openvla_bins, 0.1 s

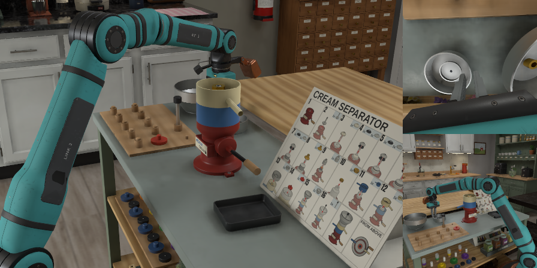R 67 -107 1763, 0 92 38, -56 -31 76, 18. Base. Camera 646, 0 -93 -38

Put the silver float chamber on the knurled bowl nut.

128 135 131 128 128 128 42 128 128 128
